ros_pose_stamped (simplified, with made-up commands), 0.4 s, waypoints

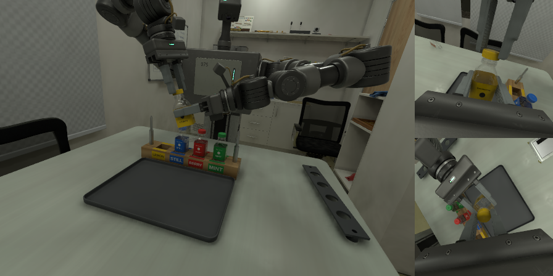R 540 -3 316, 0 34 -94, 94 -31 -11, 30. L 540 12 253, 19 -92 -34, -98 -18 -6, 45. Base. Camera 1042 237 370, -91 -25 -33, -30 95 9
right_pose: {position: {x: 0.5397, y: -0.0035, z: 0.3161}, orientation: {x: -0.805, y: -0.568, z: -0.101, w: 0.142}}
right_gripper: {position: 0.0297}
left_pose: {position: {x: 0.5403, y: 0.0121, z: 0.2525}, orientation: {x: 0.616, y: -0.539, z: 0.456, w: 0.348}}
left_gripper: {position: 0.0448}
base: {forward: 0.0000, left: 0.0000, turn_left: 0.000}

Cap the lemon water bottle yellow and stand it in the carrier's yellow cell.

right_pose: {position: {x: 0.5397, y: -0.0034, z: 0.3161}, orientation: {x: -0.971, y: -0.165, z: -0.030, w: 0.172}}
right_gripper: {position: 0.0000}
left_pose: {position: {x: 0.5412, y: 0.0125, z: 0.2538}, orientation: {x: 0.646, y: -0.493, z: 0.504, w: 0.293}}
left_gripper: {position: 0.0425}
base: {forward: -0.0001, left: 0.0000, turn_left: 0.000}
